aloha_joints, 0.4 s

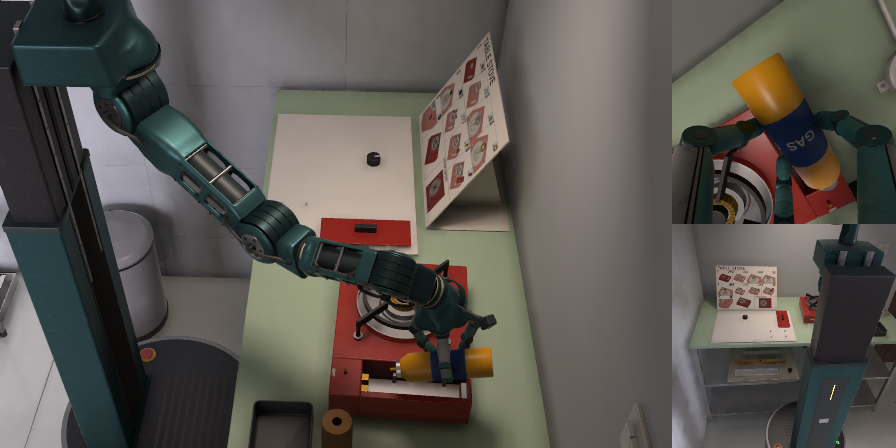R joints 35 58 53 36 -78 117, 653 -313 155, 19 -11 -98, -88 -46 -12, 56, tips 0 -32 150, 39 23 153, -27 16 150. Torso joints 632. Base. Camera 474 -1227 1370, -2 71 -70, 100 3 1
[0.603, 1.007, 0.918, 0.634, -1.364, 2.049, 0.38, 0.000, -0.032, 0.150, 0.039, 0.023, 0.153, -0.027, 0.016, 0.150, 0.632, 0.000, 0.000, 0.000]

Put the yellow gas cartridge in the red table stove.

[0.602, 1.018, 0.832, 0.594, -1.491, 2.139, 0.28, 0.000, -0.025, 0.148, 0.015, 0.009, 0.146, -0.016, 0.009, 0.146, 0.632, 0.000, 0.000, 0.000]
